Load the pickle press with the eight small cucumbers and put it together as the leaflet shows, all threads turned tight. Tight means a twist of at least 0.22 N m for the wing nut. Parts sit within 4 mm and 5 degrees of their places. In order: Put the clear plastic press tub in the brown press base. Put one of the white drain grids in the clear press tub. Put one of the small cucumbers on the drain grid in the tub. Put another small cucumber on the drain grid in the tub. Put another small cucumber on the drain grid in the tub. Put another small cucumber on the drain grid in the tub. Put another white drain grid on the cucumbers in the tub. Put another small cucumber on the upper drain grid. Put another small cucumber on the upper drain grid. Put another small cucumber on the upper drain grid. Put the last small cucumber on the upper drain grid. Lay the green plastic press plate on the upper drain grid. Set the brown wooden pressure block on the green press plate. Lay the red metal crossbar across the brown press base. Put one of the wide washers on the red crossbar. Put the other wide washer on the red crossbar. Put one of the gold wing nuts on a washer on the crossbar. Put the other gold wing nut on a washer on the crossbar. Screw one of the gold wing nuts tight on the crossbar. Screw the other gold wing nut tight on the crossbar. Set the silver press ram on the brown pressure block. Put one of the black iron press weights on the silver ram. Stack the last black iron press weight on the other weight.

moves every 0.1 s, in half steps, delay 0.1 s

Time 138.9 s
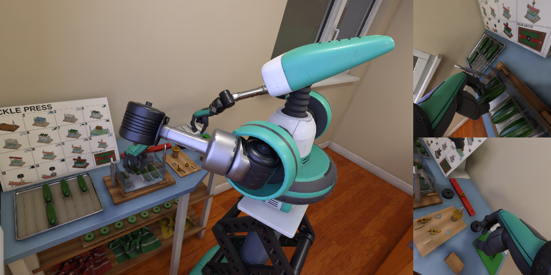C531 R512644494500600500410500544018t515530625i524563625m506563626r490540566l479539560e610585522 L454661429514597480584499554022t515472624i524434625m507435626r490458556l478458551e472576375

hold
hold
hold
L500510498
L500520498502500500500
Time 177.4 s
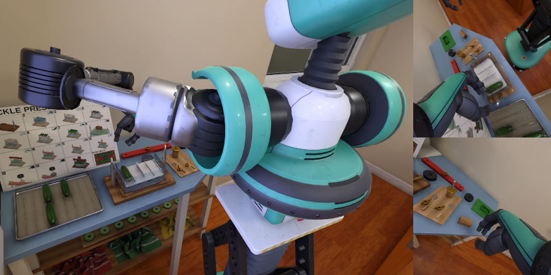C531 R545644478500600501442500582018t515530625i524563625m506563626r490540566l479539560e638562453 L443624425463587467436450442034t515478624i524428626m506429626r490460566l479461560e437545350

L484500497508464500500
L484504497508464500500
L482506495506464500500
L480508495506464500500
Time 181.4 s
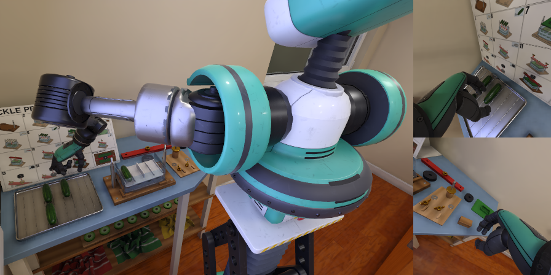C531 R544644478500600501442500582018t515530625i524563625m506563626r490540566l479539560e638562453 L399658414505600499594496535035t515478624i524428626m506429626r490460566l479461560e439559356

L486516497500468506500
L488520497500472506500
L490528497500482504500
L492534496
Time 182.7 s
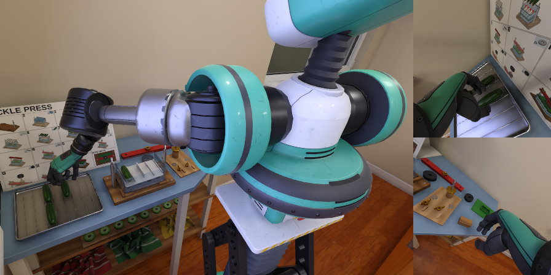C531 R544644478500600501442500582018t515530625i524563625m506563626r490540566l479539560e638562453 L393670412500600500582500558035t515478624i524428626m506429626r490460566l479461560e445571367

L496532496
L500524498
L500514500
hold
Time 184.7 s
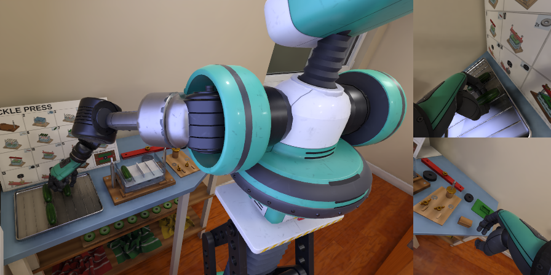C531 R544644478500600501442500582018t515530625i524563625m506563626r490540566l479539560e638562453 L392677412500600500582500557022t515472624i524435626m507435625r491460559l479460554e447575369

L500452500e479458483
L500430500e472448471
R500500498 L502416500r500499499l500499499e472444463
L502408500e474446463
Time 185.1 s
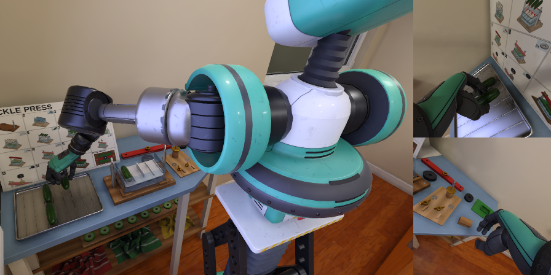C531 R544644478500600500442500582018t515530625i524563625m506563626r490540566l479539560e638562453 L392665412499600500582501557022t515473624i524435626m507435625r490459557l478459552e443568365

L504408500e480450463
L514412503500500498500r500498499e484456467
L527414511
L547426517504500492500
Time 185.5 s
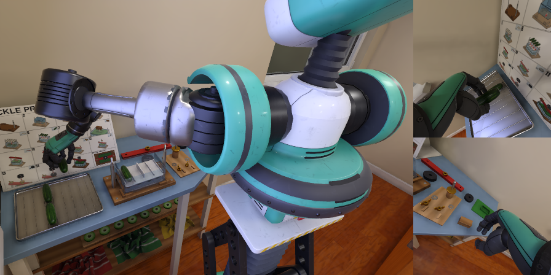C531 R544644478500600501442500582018t515530625i524563625m506563626r490540566l479539560e638562453 L394646413500600500582500557022t515473624i524435626m507435625r490458556l478458551e439556357

L565436524509500485500
L582456530513500483500
L592474535513500481500
L598486539513500481500e500490502
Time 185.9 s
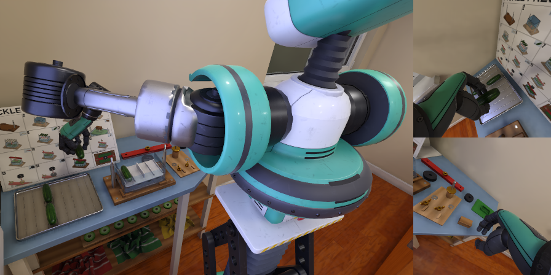C531 R544644478500600501442500582018t515530625i524563625m506563626r490540566l479539560e638562453 L409634418509599507582488556022t515473624i524435626m507435625r490457556l478458551e437551351

L600490539513500481500e501488510
L600492539513500481500
L600492537511500481500
L600488537513502481500
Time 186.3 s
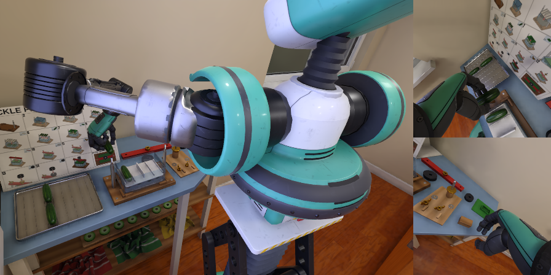C531 R544644478500600500442500582018t515530625i524563625m506563626r490540566l479539560e638562453 L431632427522596517579472555022t515473624i524435626m507435625r490457556l478458551e437549352

L598492537513502481500
L598500537513500479500
L596510537515500479500e505508522
L584534531513502483500e508510530
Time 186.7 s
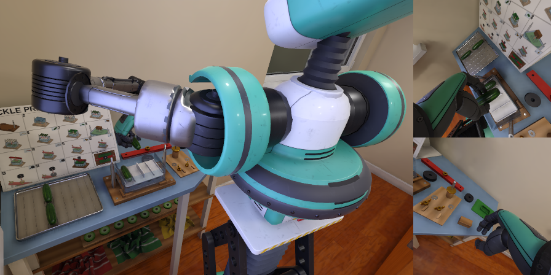C531 R544644478500600501442500582018t515530625i524563625m506563626r490540566l479539560e638562453 L453631435535590525574457551022t515473624i524435626m507435625r490457556l478458551e438551356

L568556526509502487500
L543578516
L523582509
L508572502
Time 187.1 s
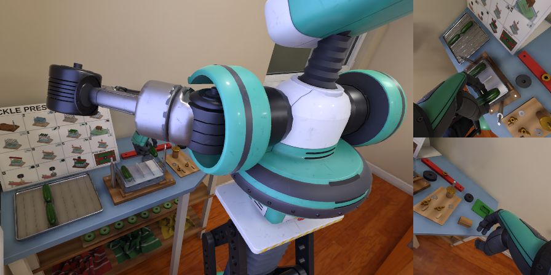C531 R544644478500600500442500582018t515530625i524563625m506563626r490540566l479539560e638562453 L466644440542586529571449548022t515473624i524435626m507435625r490457556l478458551e440555362

L502552500
L498528498
hold
hold
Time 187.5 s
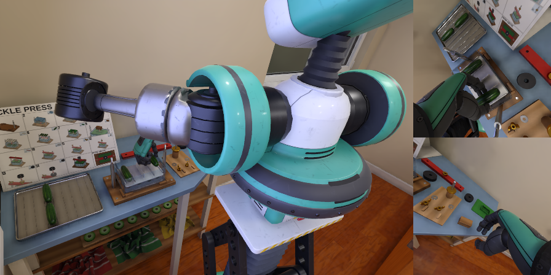C531 R544644478500600501442500582018t515530625i524563625m506563626r490540566l479539560e638562453 L467653440542586530571449548022t515473624i524435626m507435625r490457556l478458551e442560366

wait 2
L502508504500498500500
L502518506502496500500
L502522504502496500500
L500522502
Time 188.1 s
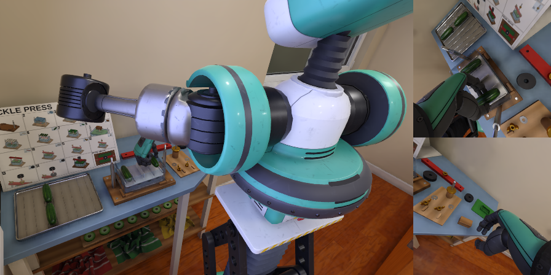C531 R544644478500600501442500582018t515530625i524563625m506563626r490540566l479539560e638562453 L467655441542586531570448548022t515473624i524435626m507435625r490457556l478458551e442561367

hold
L502504500t501493499i499505499m499503499
Lt500498500i500502500m500501500
Lt500501500i500499500m500499500
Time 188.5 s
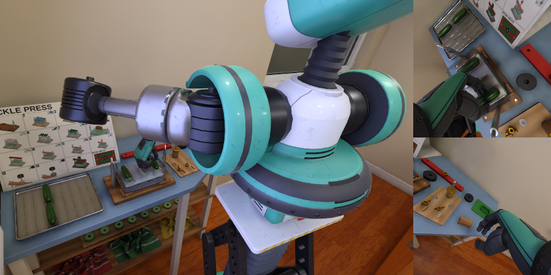C531 R544644478500600501442500582018t515530625i524563625m506563626r490540566l479539560e638562453 L467658441541585532570448549023t515473624i524435626m507435625r490457556l478458551e443563367

Lt500501500
Lt500501500i500498500m500498500
Lt500502500i500498500m500498500
Lm500498500
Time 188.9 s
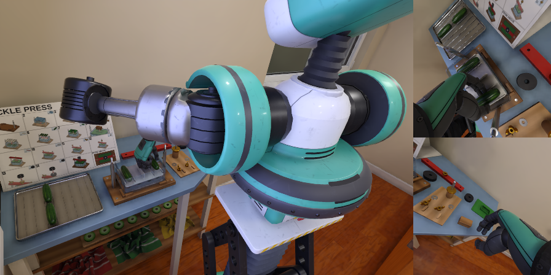C531 R544644478500600501442500582018t515530625i524563625m506563626r490540566l479539560e638562453 L467658441541585531570448549027t515475624i524433626m507433626r490457556l478458551e443563367

Lt500501500i500497500m500498500r500501502l500501502
Lr500502506l500501503
Li500499499r500501504
Lr500501502l501501505
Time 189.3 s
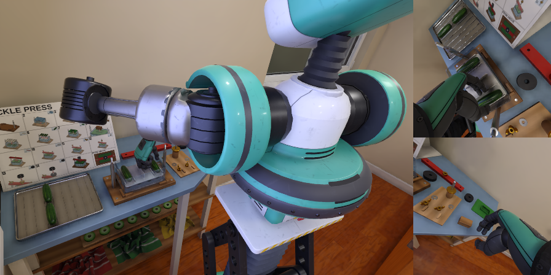C531 R544644478500600501442500582018t515530625i524563625m506563626r490540566l479539560e638562453 L467658441541585532570448549030t515476624i524431626m507431626r490458558l478459553e443563367

Lr500502504l501501504
Ll501501504
Ll500500502
Lr500500502l500500501
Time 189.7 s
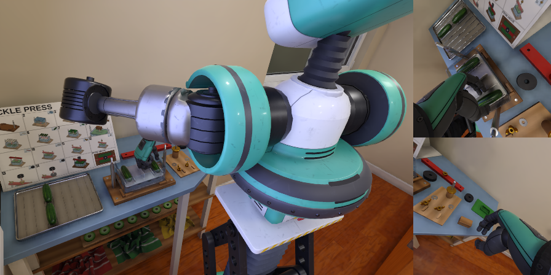C531 R544644478500600501442500582018t515530625i524563625m506563626r490540566l479539560e638562453 L467658441541585532570448549030t515476624i524431625m507431626r490461564l479461558e443563367

L500498500t500497500i500502500m500504499r500499502l500500501
L502492500498500502500t500492500i500507500m500506499
L504488500494500506500t500490500i500510500m500505500e505488516
L508490500487502515500t500496500i500504500m500504500
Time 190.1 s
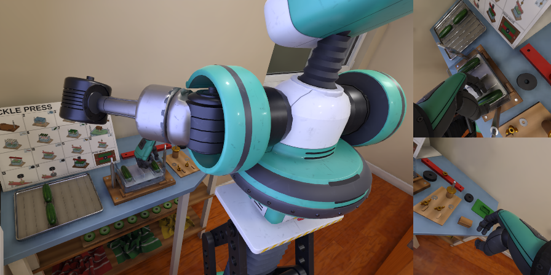C531 R544644478500600501442500582018t515530625i524563625m506563626r490540566l479539560e638562453 L467657441540586531571449550021t515471624i524435625m507435625r490460566l479461560e443563368

L510494501483502521500t500496500i500504500m500504500
L510496501481502523500t501500500i499500500m500501500
L508498502483502521500t501495498i499503499m500501499r500500499l500500499
L506506502489502515500t500498500i500502500m500502500r499500500l500501500
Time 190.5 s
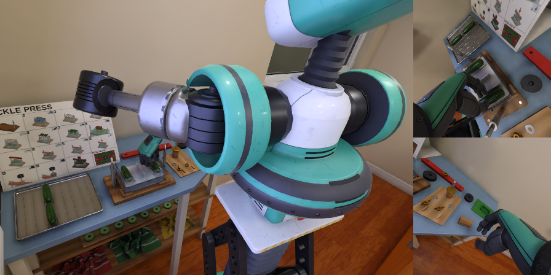C531 R544644478500600500442500582018t515530625i524563625m506563626r490540566l479539560e638562453 L469656440527594519578467554013t515467624i523440625m507438625r490460566l479461560e447561376

L504512500t500498500i500501500m500501500
Lt500495499i500502500m499503500r500500498l501500498
Lt500501500i500500501m500501500r501500500l501500500
Lt500499500i500501500m500501500
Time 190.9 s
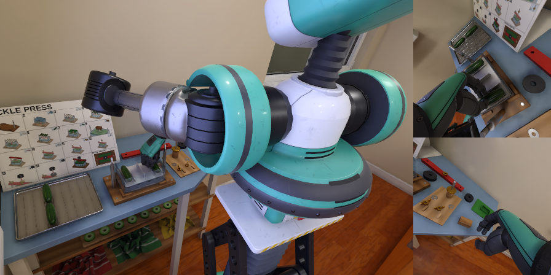C531 R544644478500600501442500582018t515530625i524563625m506563626r490540566l479539560e638562453 L469658440523596516579472554007t515463623i523442626m506441625r490460565l479461559e449562380

Lt499503501i500499500r500500501l500500501
hold
L500500500
L500502500t500501500
L500502498498498500500
hold
